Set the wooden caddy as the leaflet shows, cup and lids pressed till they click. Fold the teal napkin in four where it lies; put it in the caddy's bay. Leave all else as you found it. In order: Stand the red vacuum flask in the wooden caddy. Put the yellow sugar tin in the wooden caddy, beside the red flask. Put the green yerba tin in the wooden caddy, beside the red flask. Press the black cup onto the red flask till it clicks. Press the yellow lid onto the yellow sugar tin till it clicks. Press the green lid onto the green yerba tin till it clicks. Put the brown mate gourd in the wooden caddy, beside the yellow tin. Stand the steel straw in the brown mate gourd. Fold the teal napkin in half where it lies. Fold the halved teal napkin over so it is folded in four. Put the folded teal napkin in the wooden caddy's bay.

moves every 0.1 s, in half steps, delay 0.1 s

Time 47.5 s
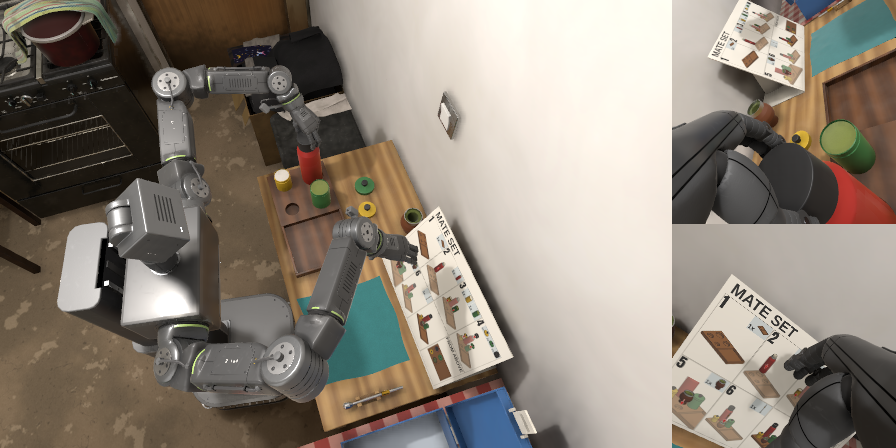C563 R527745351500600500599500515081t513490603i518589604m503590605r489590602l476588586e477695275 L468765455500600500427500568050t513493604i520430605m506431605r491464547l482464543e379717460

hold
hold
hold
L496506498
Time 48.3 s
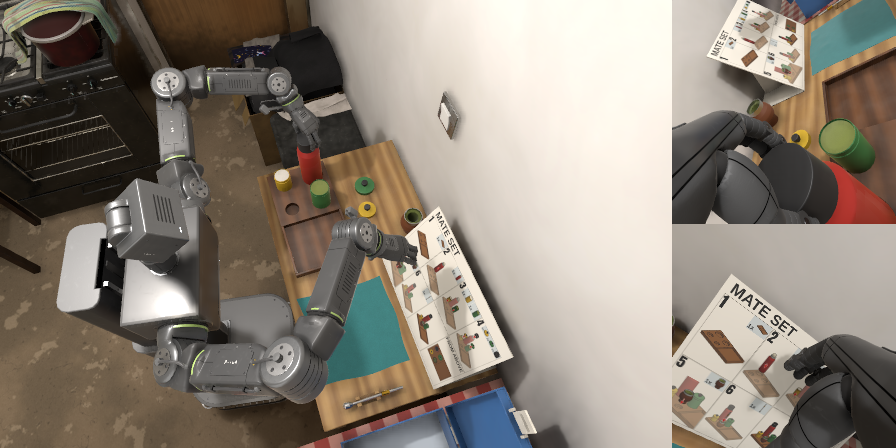C563 R527745350500600500599500515081t513490603i518589604m503590605r489590602l476588586e477694275 L467766454501600500427500568052t513494604i521430605m506430605r491464547l482464543e379716460

Lt500501500i500498500m500498500
Lt501501500i500498500m500498500
L498500498t501503499i500495500m500495500r500501501l500501501
Lt501508499i499490500m500490500r500501504
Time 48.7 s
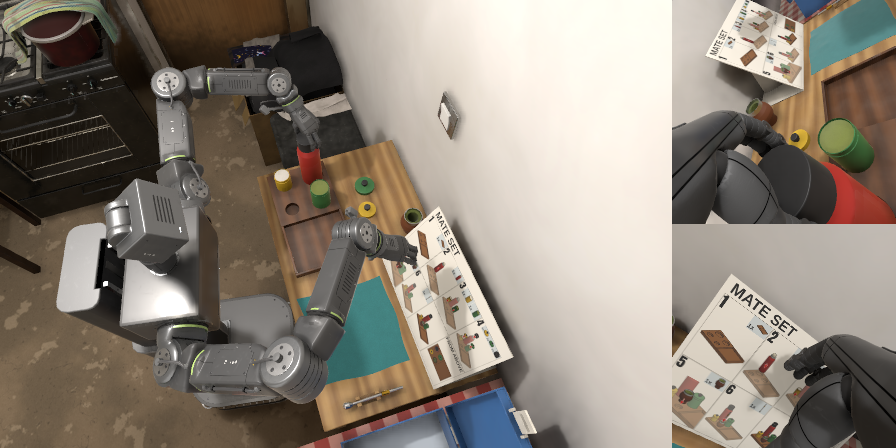C563 R527745350500600500599500515081t513490603i518589604m503590605r489590602l476588586e477694275 L467767454500600501427500568058t513498604i521427605m506427605r491464547l482465543e379717460

Lt500509500i499490501m500487500r500501503l500501502
Lt499505500i499493500m500492500r500501505l501501505
Lt499500501i500499500m500499500r500501504l501501504
Li500503500m500503500r500501504l500500502
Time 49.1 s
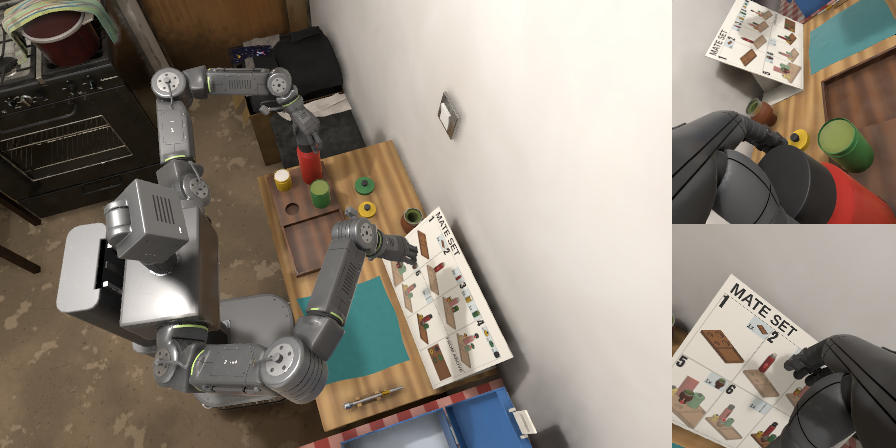C563 R527745350500600500599500515081t513490603i518589604m503590605r489590602l476588586e477694275 L467767454500600501427500568077t513506604i520416606m506415605r491466552l482466547e379717460

R498496498 L498496498t500498501i500499499r500500502l500500501e500492498
R500480496 L498482498i500497498l500500501e502492498
R502460496e487480507 L498464498t500499500i500496498r500500501
R502432498e477464512 L496444496
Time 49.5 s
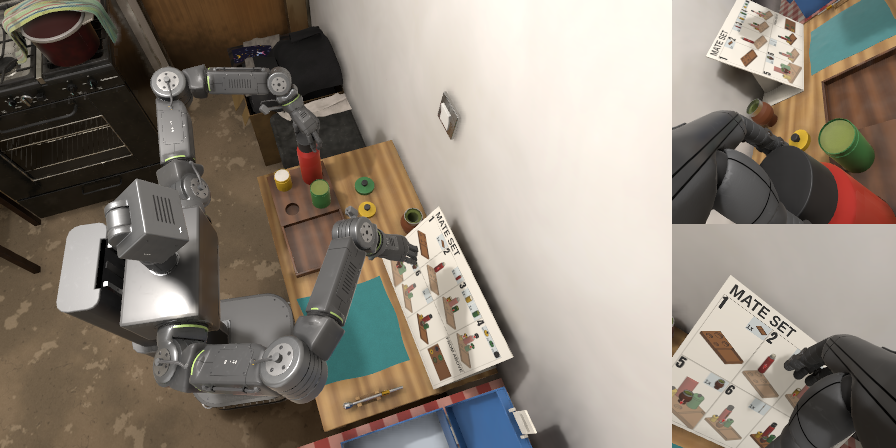C563 R527744350500600500599500515081t513490603i518589604m503590605r489590602l476588586e477694275 L467766454500600501427500568072t513504605i519421607m506418605r491466555l482466549e379716460

R502410500e468450520 L496428496l500500501
R498398500e462446521 L494420496i501497498
R494398498e460446521 L496420498i501497498
R492416495e462454519 L496432498i500497498l501501500
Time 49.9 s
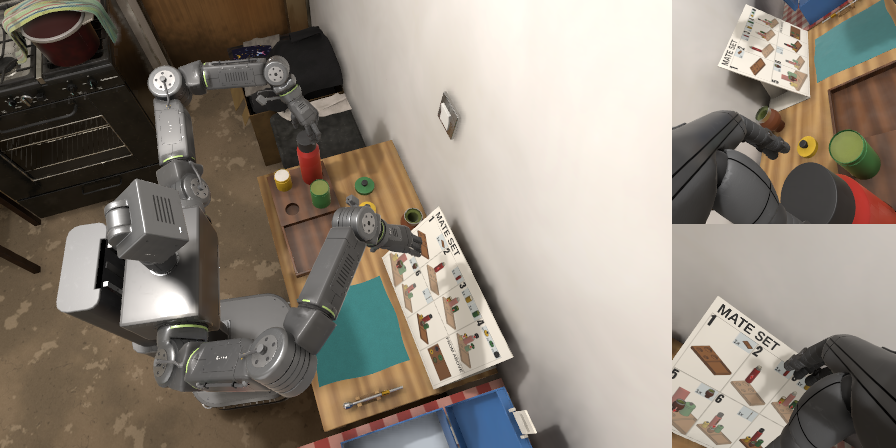C563 R527730350500600500599500515081t513490603i518589604m503590605r489590602l476588586e472687277 L467755454500600501427500568071t513503605i520421607m506418605r491466556l482466550e379714459

R494438496e473468516 L500448500i500496498
R496462496 L500468500i500496498
Li501496498
L498494498i501496498
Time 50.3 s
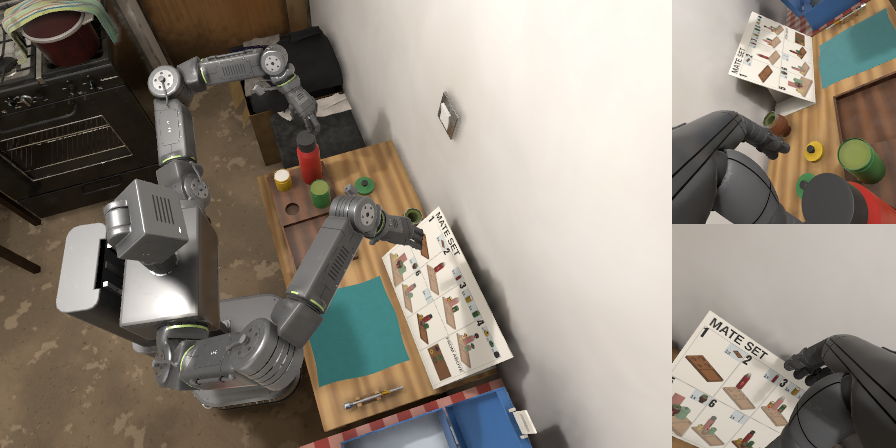C563 R527720350500600500599500515081t513490603i518589604m503590605r489590602l476588586e467681279 L467747454500600501427500568071t513503605i519421607m506418605r491467556l482467550e380713459

Li500496498
Li500497498
Li500497498
Li500497498
Li500496498
R496500496
Li501496498
R496498496 Li501497498
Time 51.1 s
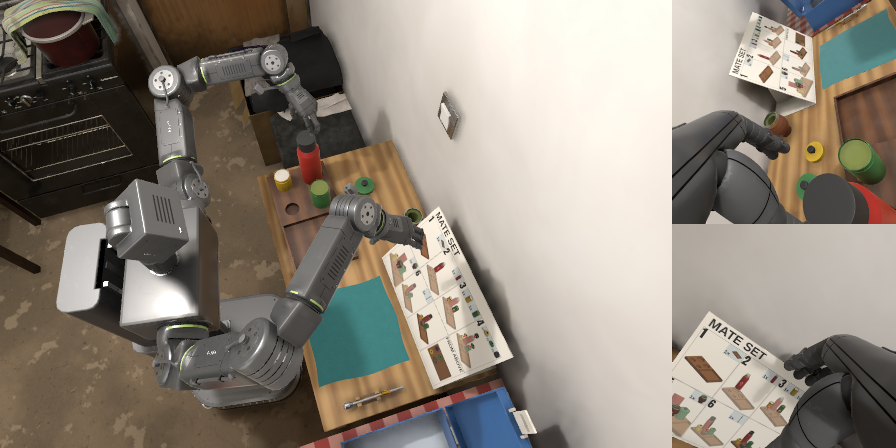C563 R527720350500600500599500515081t513490603i518589604m503590605r489590602l476588586e467681279 L467747454500600501427500568071t513503605i519421607m506418605r491467556l482467550e380713459

R496498496 Li501497498
Li500497498
Li500496498
Li500496498
Li500496498 B498496496
Li500496498 B492486484
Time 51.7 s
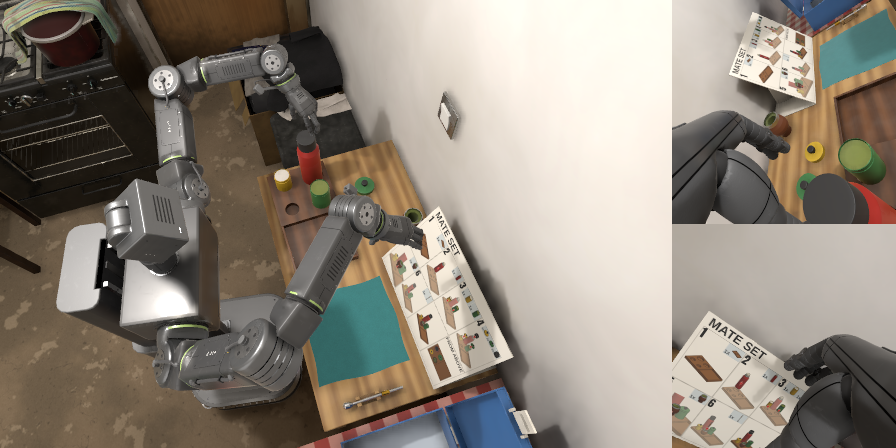C563 R526720350500600500599500515081t513490603i518589604m503590605r489590602l476588586e467681279 L467747454500600501427500568071t513503605i520421607m506418605r492467556l482467550e380713459

Li500497498 B483472469
Li501497498 B476462458
Li501497498 B474458454
Li501496498 B476462458
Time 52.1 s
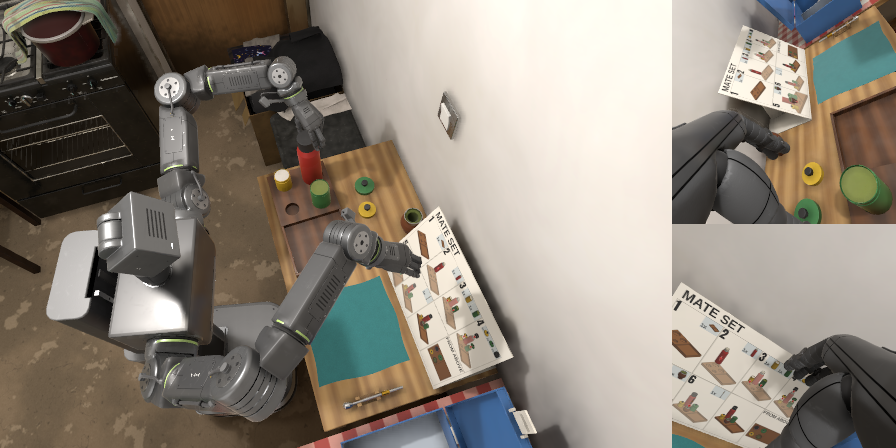C563 R523720329500600499600500507081t513490603i518589604m503590605r489590602l476588586e457681261 L473747438500600500432500573071t513503605i519421607m506418605r491467556l482467550e385713448

Li500496498 B483472469
Li500496498 B492487485
Li500496498
Li500497498
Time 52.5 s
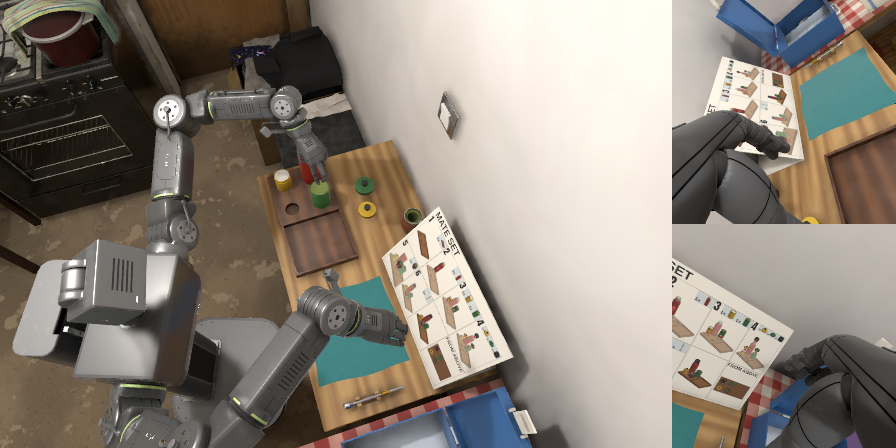C563 R515719300500600501600500498081t513490603i518589604m503590605r489590602l476588586e445681243 L475745413501600502439499580071t513503605i520421607m506418605r491467556l482467550e391713435

Li500497498
Li500497498
Li501496498
Li501496498
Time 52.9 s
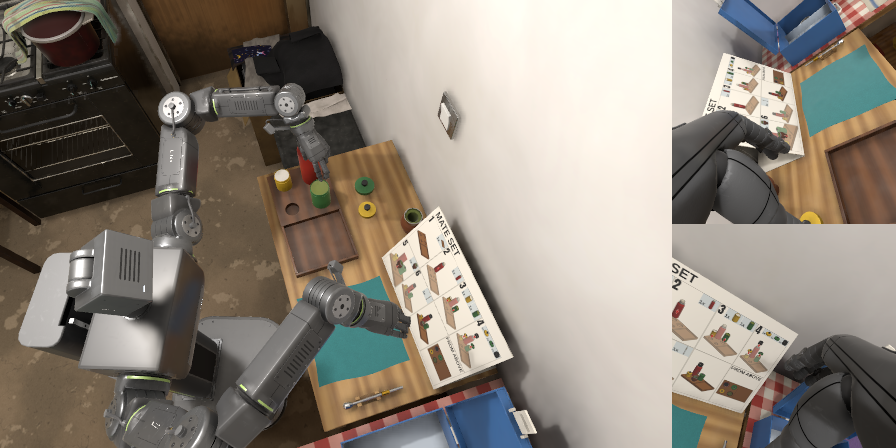C563 R517720303500600500600500498081t513490603i518589604m503590605r489590602l476588586e445681243 L476747416500600500439500579071t513503605i519421607m506418605r491467556l482467550e390713435

Li500496498
Li500496498
Li500497498
Li500497498
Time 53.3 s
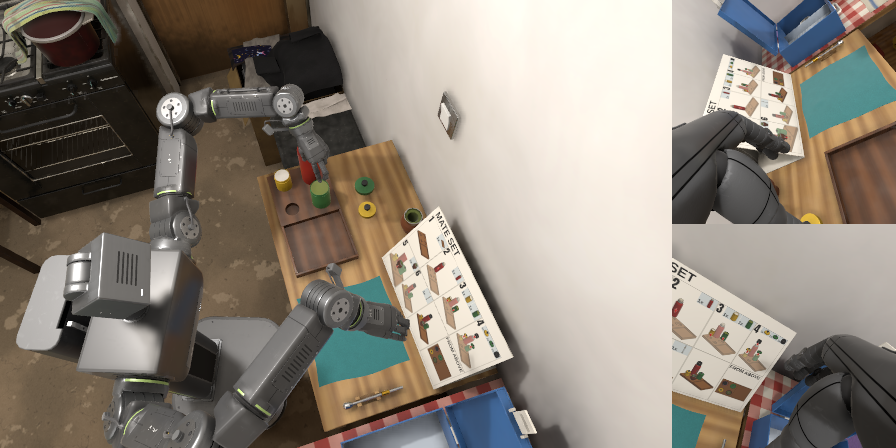C563 R516720303500600500600500498081t513490603i518589604m503590605r489590602l476588586e445681243 L476747416500600501439500579071t513503605i519421607m506418605r492467556l482467550e390713435

Li500497498
Li501496498
Li501496498
L502508502500496500500t500498500i500497498m500501500
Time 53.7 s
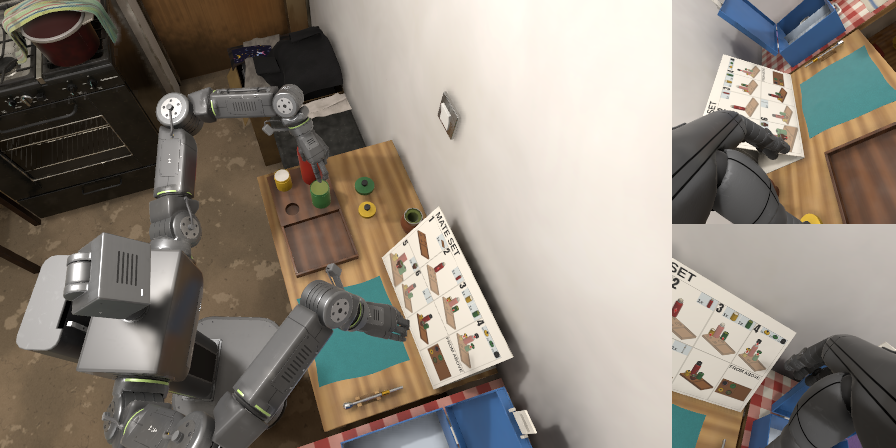C563 R516720302500600500600500498081t513490603i518589604m503590605r489590602l476588586e445681243 L476746416500600501439500579071t513503605i519421607m506418605r491467556l482467550e390713435

L512524507500488500500i500497498
L525546514500478500500t500496500i500502498m500504500
L538570523500468500500t500488501i500498500m500506500r500500499
L550586530500458500500t500499500i500493498m500501500r500499500
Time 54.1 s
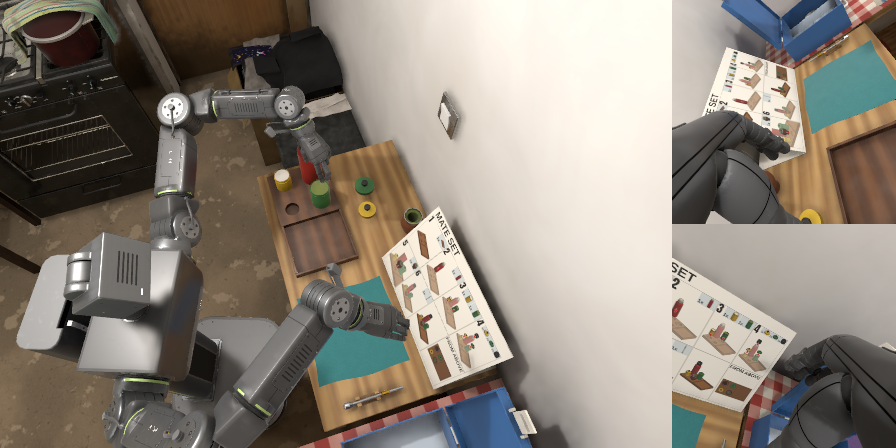C563 R516720303500600500600500498081t513490603i518589604m503590605r489590602l476588586e445681243 L478750417500600500435500576068t513501605i519421607m506420605r491467556l482467550e391714435

L556592534500454498500t500498499i500498498m500503500
L556592532500452498500t500500499i500507499m500505500
L556588526500450498500t500497500i500508499e536532505
L557584520500450498500t500495500i501509499m500505500
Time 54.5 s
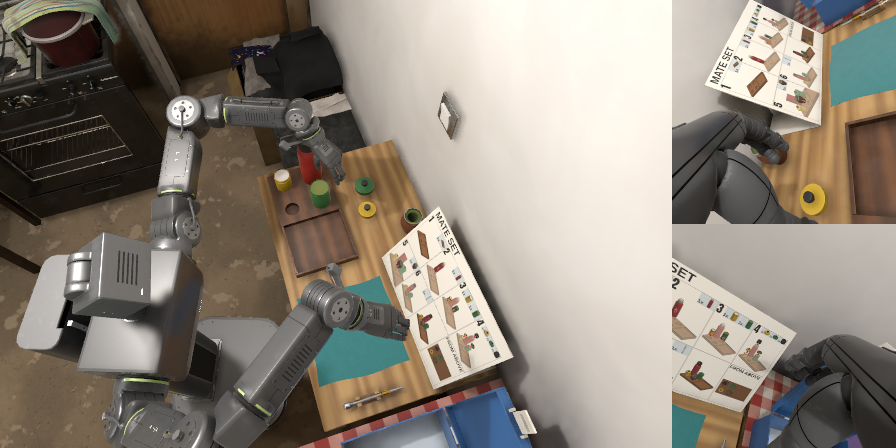C563 R516720303500600500600500498081t513490603i518589604m503590605r489590602l476588586e445681243 L486764422500600500419500559060t513496604i519421606m506425605r492466556l482467550e395718436

L557582514502450500500i500504500m500504500
L556582508502450498500t500496500i500505500m500505500e538628505
L554580506500448498500t500496500i500505500m500505500e536654497
L554576502500446498500t500496500i500505500m500505500
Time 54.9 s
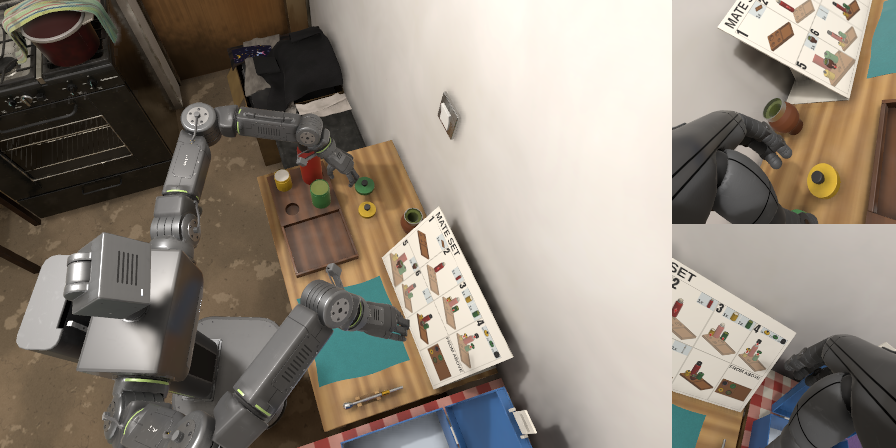C563 R516720302500600500600500498081t513490603i518589604m503590605r489590602l476588586e445681243 L496778425499600500406499535048t513491605i520429605m506431605r492466556l482467550e401729438

L554572496500448498500t500496500i500505500
L553570488502448498500i500502500
L551568484502450498500t501480496i499510498m499510497r500500498l500500499
L549564484502450498500t500499500i500501500m500501500r500501500l500500501
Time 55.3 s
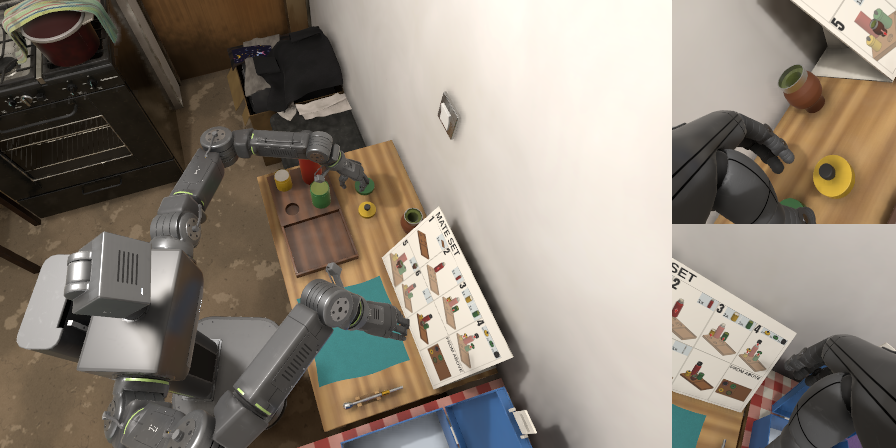C563 R516720303500600500600500498081t513490603i518589604m503590605r489590602l476588586e445681243 L504790426499600499400499507039t513487605i520435605m506436605r492466556l482467550e407751435

L545560483502452498500t500503500l500500501
L539554485502456498500r500500501
L531542488502466498500
L521528490500476498500m500499500
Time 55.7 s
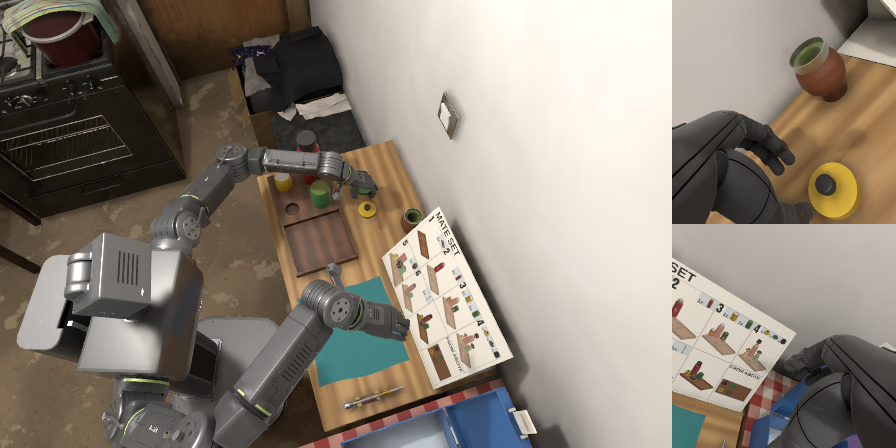C563 R516720303500600500600500498081t513490603i518589604m503590605r489590602l476588586e445681243 L512801424499600500402499481034t513484604i520437605m505437605r492467556l482467550e414762430

hold
hold
hold
hold
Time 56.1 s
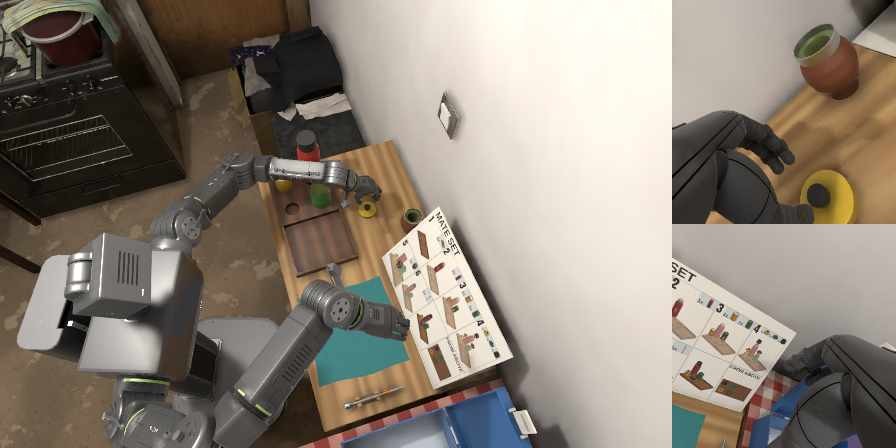C563 R516720303500600500600500498081t513490603i518589604m503590605r489590602l476588586e445681243 L515805423500600500404500470036t513485604i520436605m505436605r492466556l482467550e417766427

hold
Le503478508
L498498498e505454518
Le506438523
Le508436521
